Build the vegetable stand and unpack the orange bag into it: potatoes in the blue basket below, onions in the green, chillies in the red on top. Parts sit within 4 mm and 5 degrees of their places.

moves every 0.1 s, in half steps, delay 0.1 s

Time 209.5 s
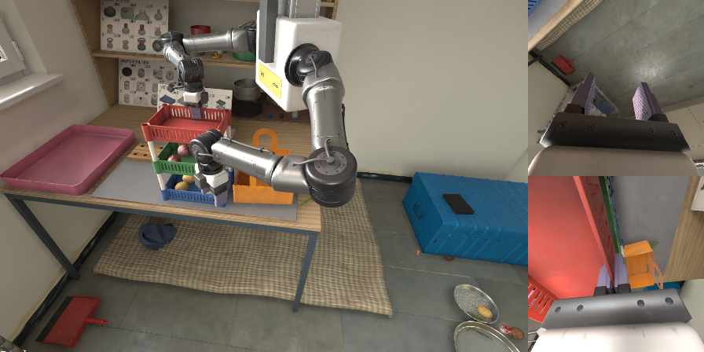C540 R440622485500600500513500599003e407574560 L468640391500600500567500426061e539584351

hold
hold
hold
hold
hold
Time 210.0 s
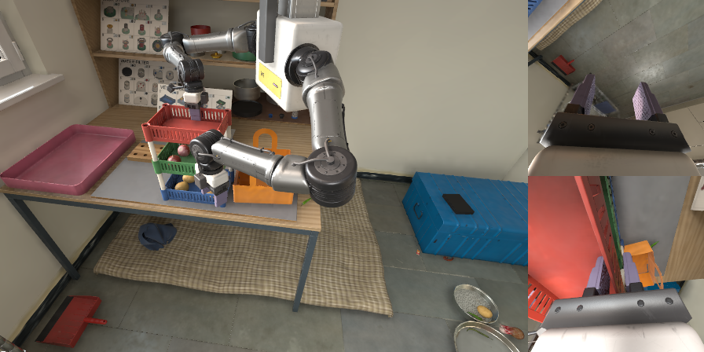C540 R440622485500600499513501599024e407575560 L468640391500600500567500426061e539584351

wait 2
R500484500
R500466500
R499444502
R499430502
R500426500
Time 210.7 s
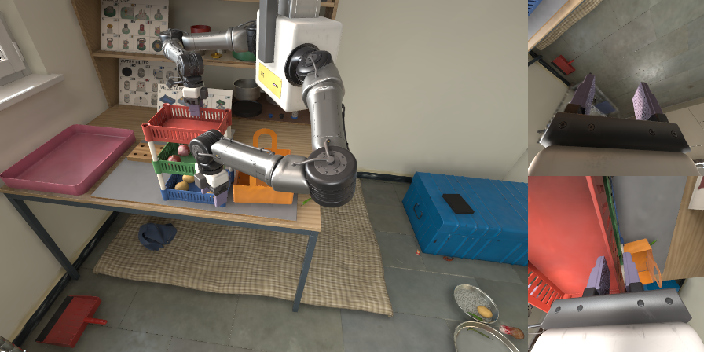C540 R440614485500600499513501599024e406568560 L468640391500600500567500426061e539584351

R500432500
R500444500503500499500
R500456500
R500476500
R500492500
